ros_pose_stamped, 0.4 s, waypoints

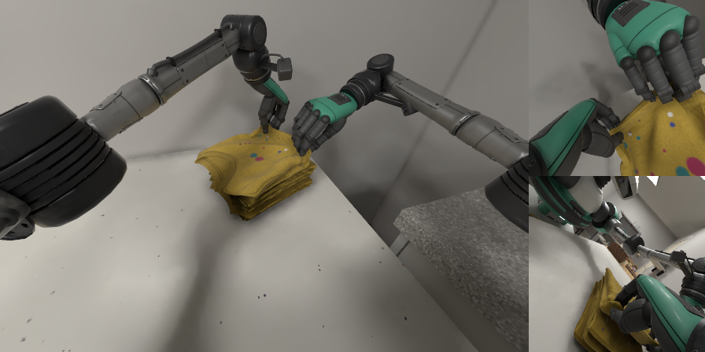R 599 -113 929, -9 44 -89, -55 72 42, 1, tips 16 43 122, 17 60 126, 4 58 125, -13 54 122, -28 55 109. L 705 -28 927, 2 22 -97, -60 78 17, 2, tips 15 -43 122, 21 -61 125, 4 -60 125, -13 -55 122, -27 -57 109. Base. Head -2 22. Camera 224 -3 1163, 77 -3 -63, -3 -100 1
right_pose: {position: {x: 0.5987, y: -0.1127, z: 0.9291}, orientation: {x: -0.291, y: 0.928, z: 0.232, w: 0.024}}
right_gripper: {position: 0.0014}
right_thumb: {thumb_x: 0.0158, thumb_y: 0.0428, thumb_z: 0.1224}
right_index: {index_x: 0.0168, index_y: 0.0604, index_z: 0.1258}
right_middle: {middle_x: 0.0038, middle_y: 0.0580, middle_z: 0.1250}
right_ring: {ring_x: -0.0129, ring_y: 0.0544, ring_z: 0.1222}
right_little: {little_x: -0.0280, little_y: 0.0547, little_z: 0.1093}
left_pose: {position: {x: 0.7047, y: -0.0279, z: 0.9273}, orientation: {x: -0.314, y: 0.943, z: 0.103, w: 0.045}}
left_gripper: {position: 0.0019}
left_thumb: {thumb_x: 0.0154, thumb_y: -0.0434, thumb_z: 0.1217}
left_index: {index_x: 0.0209, index_y: -0.0608, index_z: 0.1251}
left_middle: {middle_x: 0.0039, middle_y: -0.0598, middle_z: 0.1249}
left_ring: {ring_x: -0.0128, ring_y: -0.0552, ring_z: 0.1219}
left_little: {little_x: -0.0273, little_y: -0.0572, little_z: 0.1090}
base: {forward: 0.0000, left: 0.0000, turn_left: 0.000}
head: {pan: -0.034, tilt: 0.385}

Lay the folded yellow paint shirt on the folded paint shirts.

right_pose: {position: {x: 0.6033, y: -0.1196, z: 0.9213}, orientation: {x: -0.291, y: 0.926, z: 0.240, w: 0.026}}
right_gripper: {position: 0.0000}
right_thumb: {thumb_x: 0.0199, thumb_y: 0.0709, thumb_z: 0.1073}
right_index: {index_x: 0.0196, index_y: 0.0390, index_z: 0.1170}
right_middle: {middle_x: 0.0045, middle_y: 0.0489, middle_z: 0.1208}
right_ring: {ring_x: -0.0126, ring_y: 0.0526, ring_z: 0.1215}
right_little: {little_x: -0.0279, little_y: 0.0547, little_z: 0.1093}
left_pose: {position: {x: 0.7084, y: -0.0340, z: 0.9200}, orientation: {x: -0.314, y: 0.941, z: 0.117, w: 0.049}}
left_gripper: {position: 0.0000}
left_thumb: {thumb_x: 0.0188, thumb_y: -0.0696, thumb_z: 0.1076}
left_index: {index_x: 0.0200, index_y: -0.0428, index_z: 0.1181}
left_middle: {middle_x: 0.0044, middle_y: -0.0501, middle_z: 0.1208}
left_ring: {ring_x: -0.0127, ring_y: -0.0553, ring_z: 0.1217}
left_little: {little_x: -0.0272, little_y: -0.0572, little_z: 0.1090}
base: {forward: 0.0000, left: 0.0000, turn_left: -0.001}
